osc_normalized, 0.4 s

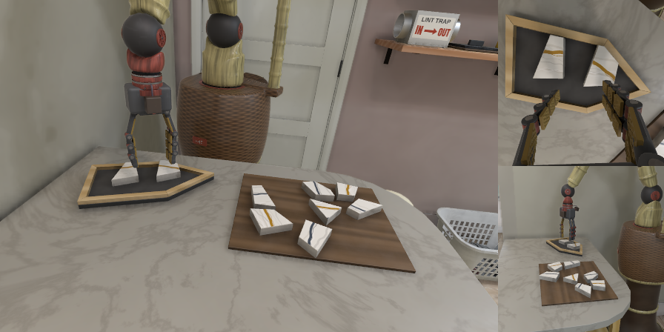R 540 73 92, 1 -1 -100, -81 59 -1, 75. Base. Camera 1044 516 432, -82 -30 -48, -39 92 9

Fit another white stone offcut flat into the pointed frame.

[-0.116, 0.599, 0.044, -0.001, -0.004, 0.186, -0.17, 0.000, 0.000, 0.000]
